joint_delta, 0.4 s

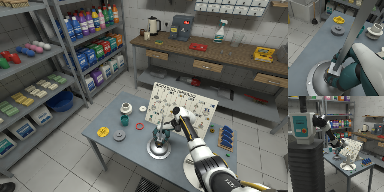R joints 23 19 63 60 -81 -49, 458 -253 92, -28 29 -92, 72 69 0, 31, tips 15 23 124, 24 69 126, 6 69 125, -10 43 56, -22 42 51. Torso joints 455. Base. Head -18 42. Camera 71 -30 844, 71 -23 -67, -31 -95 0

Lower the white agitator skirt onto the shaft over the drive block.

R500500501499500501511t500495500i499507499m500506500r500497508l500499506 B500500500
